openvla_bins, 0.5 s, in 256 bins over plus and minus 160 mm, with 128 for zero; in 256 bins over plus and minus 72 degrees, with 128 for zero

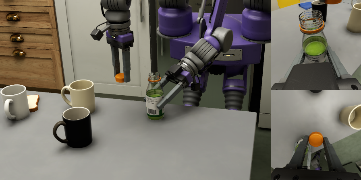R -40 -44 1323, 5 90 44, -61 -32 73, 39. L 59 37 1371, -68 68 -26, -60 -32 73, 53. Camera 688, -5 -90 -44

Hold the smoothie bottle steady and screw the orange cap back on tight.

187 105 124 128 128 128 95 128 128 128 128 128 128 138
